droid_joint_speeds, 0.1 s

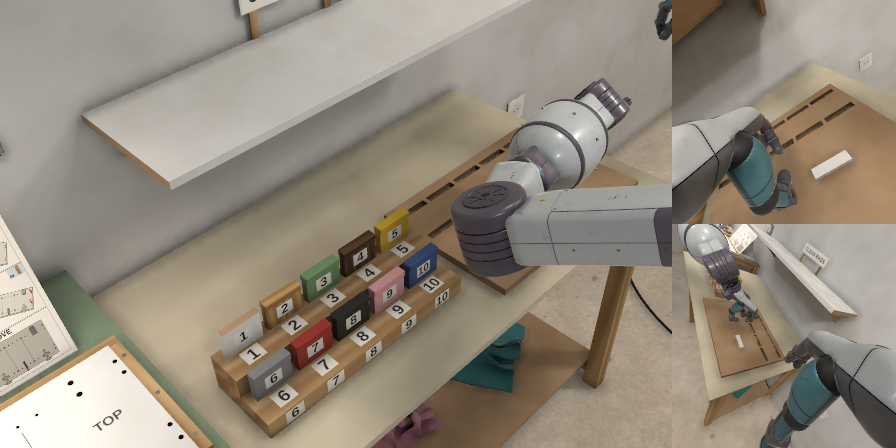R joints 11 63 39 118 88 -87 -19, 508 -531 1080, 0 0 -100, 83 55 0, 119, tips 21 -14 152, 30 130 154, 6 130 155. L joints 92 17 -91 105 32 -84 84, 651 -159 859, -1 0 -100, -99 12 1, 16, tips 24 -33 133, 25 -84 135, 9 -54 92. Torso joints 472. Base. Camera 98 1066 1824, 53 -55 -64, -75 -66 -7

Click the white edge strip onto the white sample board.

[-0.01, 0.00, -0.02, 0.00, -0.01, 0.01, 0.00, 0.00, 0.000, 0.000, 0.000, 0.000, 0.000, 0.000, 0.000, 0.000, 0.000, -0.13, -0.35, -0.09, -0.32, -0.14, 0.02, 0.10, 0.87, 0.000, 0.000, 0.000, 0.000, 0.000, 0.000, 0.000, 0.000, 0.000, 0.006, 0.000, 0.000, 0.00]
